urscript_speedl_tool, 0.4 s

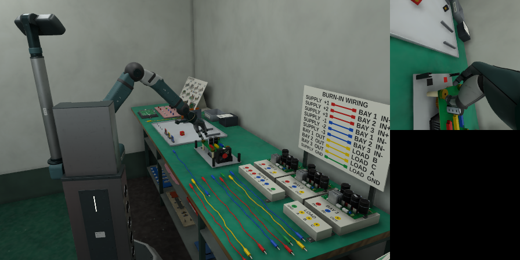R 36 631 1678, 33 92 -21, 54 0 84, 17, tips 14 27 123, 14 75 127, 7 44 74. Base. Camera 1527, -1 33 94, 100 3 0

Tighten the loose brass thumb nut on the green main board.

speedl(in_tool([-0.003, -0.001, -0.006, 0.00, 0.00, 0.00]), a=5)
rq_move(198)
set_thumb([0.003, -0.010, 0.003])
set_index([0.000, 0.000, 0.000])
set_middle([0.000, 0.000, 0.000])
set_base([0.000, 0.000, 0.000])
